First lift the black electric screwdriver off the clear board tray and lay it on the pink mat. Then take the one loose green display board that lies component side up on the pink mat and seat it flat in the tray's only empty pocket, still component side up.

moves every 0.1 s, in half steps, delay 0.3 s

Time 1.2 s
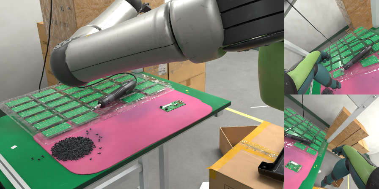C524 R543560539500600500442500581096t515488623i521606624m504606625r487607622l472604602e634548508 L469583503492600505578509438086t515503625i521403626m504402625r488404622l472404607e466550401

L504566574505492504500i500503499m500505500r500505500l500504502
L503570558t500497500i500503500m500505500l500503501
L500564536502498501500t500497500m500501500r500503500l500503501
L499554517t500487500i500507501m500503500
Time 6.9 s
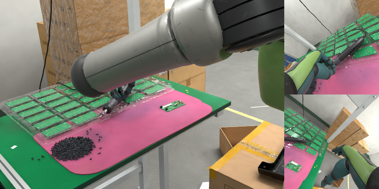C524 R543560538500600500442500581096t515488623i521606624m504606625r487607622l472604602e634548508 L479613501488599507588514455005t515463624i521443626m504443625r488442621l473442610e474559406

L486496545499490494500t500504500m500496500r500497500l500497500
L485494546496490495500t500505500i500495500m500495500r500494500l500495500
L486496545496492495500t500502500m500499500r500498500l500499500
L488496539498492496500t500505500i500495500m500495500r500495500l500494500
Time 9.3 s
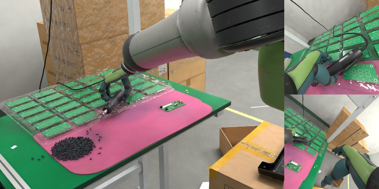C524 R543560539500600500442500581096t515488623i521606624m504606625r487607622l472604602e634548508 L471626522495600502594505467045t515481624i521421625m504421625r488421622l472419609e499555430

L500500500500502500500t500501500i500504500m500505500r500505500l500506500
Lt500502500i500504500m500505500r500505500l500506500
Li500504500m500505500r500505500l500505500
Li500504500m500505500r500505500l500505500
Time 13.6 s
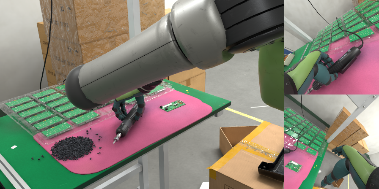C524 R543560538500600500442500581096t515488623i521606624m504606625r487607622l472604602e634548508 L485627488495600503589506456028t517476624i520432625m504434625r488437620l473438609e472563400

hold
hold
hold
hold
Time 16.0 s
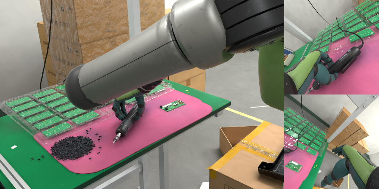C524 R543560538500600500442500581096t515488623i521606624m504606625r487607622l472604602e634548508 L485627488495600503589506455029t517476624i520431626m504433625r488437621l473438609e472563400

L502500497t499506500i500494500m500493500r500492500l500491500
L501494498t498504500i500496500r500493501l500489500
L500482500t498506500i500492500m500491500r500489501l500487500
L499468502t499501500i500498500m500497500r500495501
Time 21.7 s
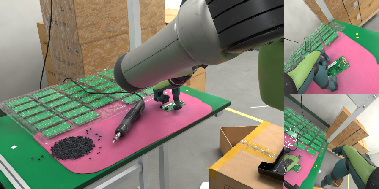C524 R543560539500600500442500581096t515488623i521606624m504606625r487607622l472604602e634548508 L520635515500600500560500420033t516486609i516420610m506456574r490460566l478461559e494564422

Lt500501501
hold
Li500499501
hold
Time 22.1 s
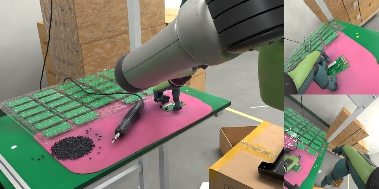C524 R543560539500600500442500581096t515488623i521606624m504606625r487607622l472604602e634548508 L520635515500600500560500420033t515486609i516420610m506456574r490460566l478461559e494564422

hold
L498504499
L498508499t501497498i500502498
L498512499t501494497i501504497
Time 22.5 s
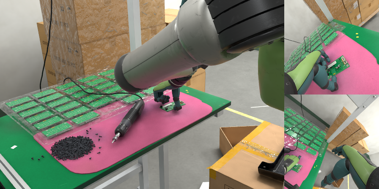C524 R543560539500600500442500581096t515488623i521606624m504606625r487607622l472604602e634549508 L520635515500600500560500420033t515487609i515420610m506456574r490460566l478461559e494564422

L500514500i501505498
Li501505499
Lt501496500i501505500
hold
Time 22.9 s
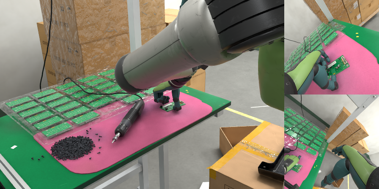C524 R543560538500600500442500581096t515488623i521606624m504606625r487607622l472604602e634549508 L520636515500600501560501420029t516483607i516422607m506456574r490460566l478461559e494565422

Li501504501
Lt500498500i500503500
Lt501493499i501508498m500500497r500500497l501500498
L501506498t501487497i502513496
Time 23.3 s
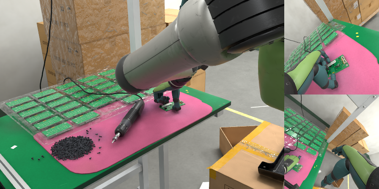C524 R543560538500600500442500581096t515488623i521606624m504606625r487607622l472604602e634549508 L520636515500600501560501420025t516481606i517425607m506456574r490460566l478461559e495565422

L500496497t501486497i502514496m500500497r500500497l501499497
L500482497497500500500t501486496m500500497r500500497
L500462500t501485496i502514495m500500497r500500497l501500498
L500450503499498502500t501485495m500500497r500500497l500500498
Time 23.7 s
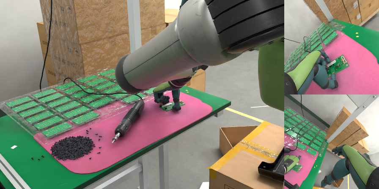C524 R543560538500600500442500581096t515488623i521606624m504606625r487607622l472604602e634549508 L520636515500600501560500420025t516481607i517425607m506456572r490460564l479461558e495565422

L489436502498496503500e483466509
L472428501495496504500m500500497r500500497l500500498
L439448501494494505500
L409474501494494505500m500500497r500499498l500499498
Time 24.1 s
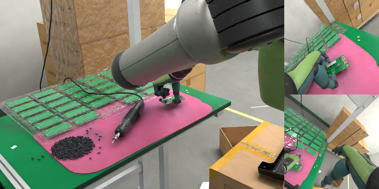C524 R543560539500600500442500581096t515488623i521606624m504606625r487607622l472604602e634549508 L519627515499600499561500421025t517480607i516425608m506456568r490460560l479460555e493562422

L396492498495494506500
L393498499495494506500m500499498r499499499l500499498e469482484
L394500500495494506500e474480488
L397500499496494505500m500499498r499499499l500499499
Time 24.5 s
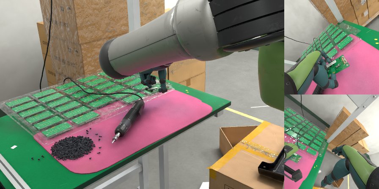C524 R543560539500600500442500581096t515488623i521606624m504606625r487607622l472604602e634549508 L504618515495600495564499423025t517480607i516425608m506456565r491460558l479460553e486555422

L393500499496494505500
L400502499495496506500
L416516498496496505500i502515495r500498499
L438528498498496503500
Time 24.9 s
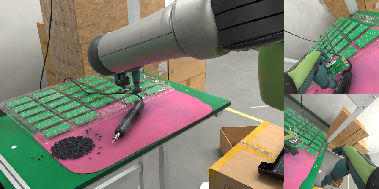C524 R543560539500600500442500581096t515488623i521606624m504606625r487607622l472604602e634549508 L480618515492599491568499426025t517480607i516425608m506455563r490459557l478459551e481552419

L466534499
L487530500
L497520500
L500510500
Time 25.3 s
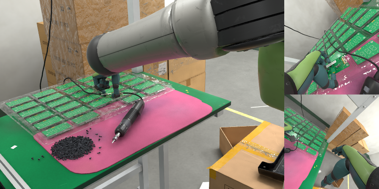C524 R543560539500600500442500581096t515488623i521606624m504606625r487607622l472604602e634549508 L463622514489599487570499428025t517480607i516425608m506455562r490457556l478458551e481552419

hold
hold
hold
L500502500
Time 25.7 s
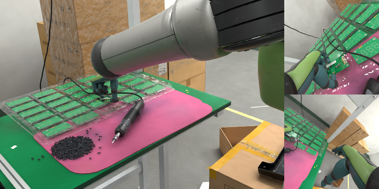C524 R543560539500600500442500581096t515488623i521606624m504606625r487607622l472604602e634549508 L463626514489599488570499428025t517480607i516425608m506455562r490457556l478458551e483554419

L501504498501500498500
L501506498502502497500
L501506496502502497500
L502508497504502495500
L502508497t499486495i503515494
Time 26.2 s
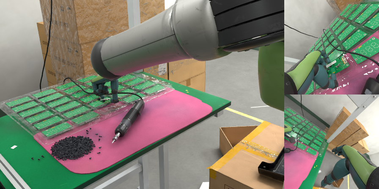C524 R543560539500600500442500581096t515488623i521606624m504606625r487607622l472604602e634549508 L463626514489599488570499428025t517480607i516425608m506455562r490457556l478458551e483554419

L500510497502500497500
L501510498e497498498
L500510500
L499508502
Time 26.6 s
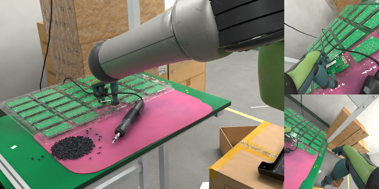C524 R543560539500600500442500581096t515488623i521606624m504606625r487607622l472604602e634549508 L463628513492599491569499427025t516480607i517425608m506455562r490457556l478458551e481555417

L500510500
L501510498
L501510498
L500510500
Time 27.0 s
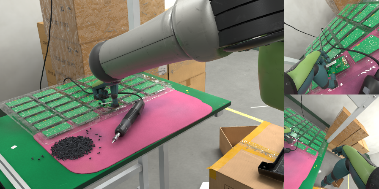C524 R543560539500600500442500581096t515488623i521606624m504606625r487607622l472604602e634549508 L463630513493599491569499427025t516480607i517425608m506455562r490457556l478458551e482556417

L500510500
L500500500
hold
hold
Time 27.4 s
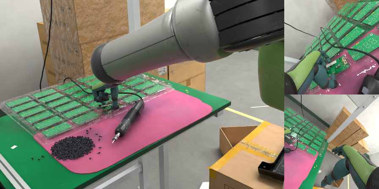C524 R543560539500600500442500581096t515488623i521606624m504606625r487607622l472604602e634549508 L463632513493599491569499427025t516480607i517425608m506455562r490457556l478458551e482557418

hold
hold
hold
hold
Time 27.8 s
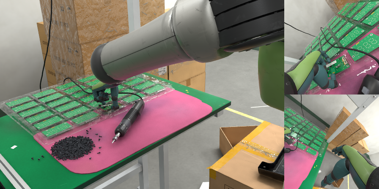C524 R543560539500600500442500581096t515488623i521606624m504606625r487607622l472604602e634549508 L463632513493599491569499427025t516480607i517425608m506455562r490457556l478458551e482557418

Lt501491497i501509497
Lt500498500i500502500
Lt500501500i500499500
Lt500502500i500498500
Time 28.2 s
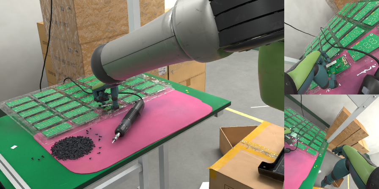C524 R543560539500600500442500581096t515488623i521606624m504606625r487607622l472604602e634549508 L463632513493599491569499427025t516480607i517425608m506455562r490457556l478458551e482557418

Lt499503500i500497500
Lt499503500i500496501
Lt499505502i498494504m500501503r500502502l500501502
Li498494505m500502507r500503504l501502503
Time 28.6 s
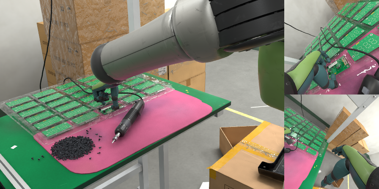C524 R543560539500600500442500581096t515488623i521606624m504606625r487607622l472604602e634549508 L463632513493599491569499427027t516481607i517424608m506455562r490457556l478458551e482557418

L500502500t500502501i497494504m500501509r500502507l501502505
L498504499500500500500i498494503m500501507l500501503
L498500499t500502503i498489507m500500505r500500503
L497484498i498488508r500500502l500500502
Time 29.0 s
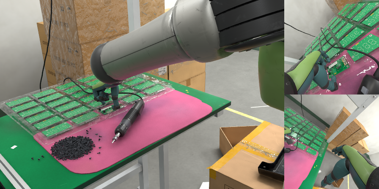C524 R543560538500600500442500581096t515488623i521606624m504606625r487607622l472604602e634549508 L464631513493599492569499427032t515486609i516422610m506457567r490459559l478460553e482556418

L497466498t500504506i499485509r500500502
L500450497t500503506i500495504r500500502
L506432495t500504507i501501503r500500502l501500502
L514424485t500506508i501503503m500500501
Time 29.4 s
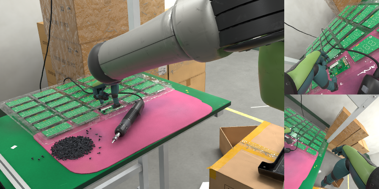C524 R543560539500600500442500581096t515488623i521606624m504606625r487607622l472604602e634549508 L463629513492599492569499427039t515488612i514412618m506457573r490460564l478461557e481556417

L521426479t500504506i501501504e464466478
L525436474t500503504i501498503l500500501
L525452474t500502502
L521466476t502504502i500498501
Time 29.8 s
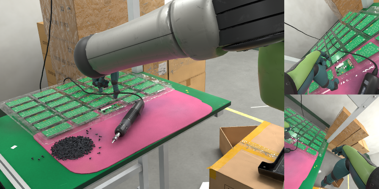C524 R543560539500600500442500581096t515488623i521606624m504606625r487607622l472604602e634549508 L466614511492599492569499427046t515495621i515410623m506457574r490460566l479461559e475551413

L515476484t502504501
L508488493t500502500
hold
hold
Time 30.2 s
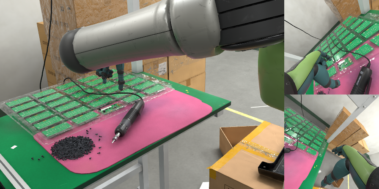C524 R543560539500600500442500581096t515488623i521606624m504606625r487607622l472604602e634549508 L471604505492599492569499427052t516499624i515407625m506457574r490460566l478461559e469546409

hold
hold
hold
hold
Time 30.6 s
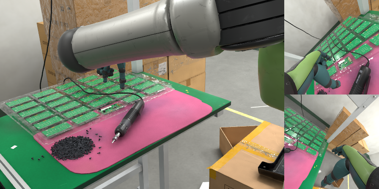C524 R543560539500600500442500581096t515488623i521606624m504606625r487607622l472604602e634549508 L471603505493599492569499427053t515499624i515407626m506457574r490460566l478461559e469546408

hold
hold
hold
hold
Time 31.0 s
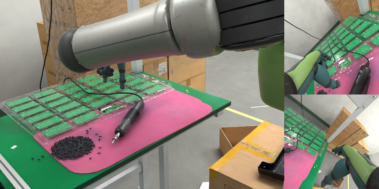C524 R543560539500600500442500581096t515488623i521606624m504606625r487607622l472604602e634549508 L471603505493599491569499427053t515500624i515407626m506457574r490460566l478461559e469546408

done
